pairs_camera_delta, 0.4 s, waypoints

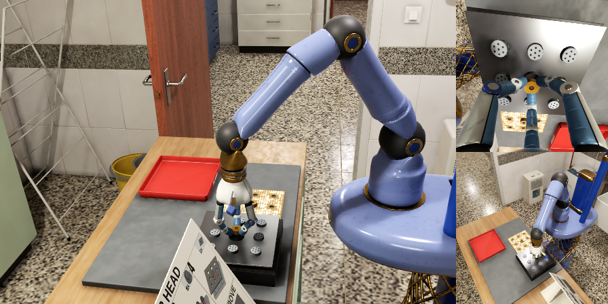R 21 189 1200, 4 88 47, -82 -24 52, 20, tips 0 -18 146, 15 8 146, -17 9 147. Base. Camera 841, -5 -88 -48

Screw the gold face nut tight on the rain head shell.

position x=+0 y=-1 z=+1 rotation rx=+2.6 ry=+48.9 rz=+26.7 grip=-15 thumb thumb_x=+0 thumb_y=+11 thumb_z=-5 index index_x=-15 index_y=-3 index_z=-8 middle middle_x=+14 middle_y=-10 middle_z=-7 | base forward=+0 left=+0 turn_left=+0.0
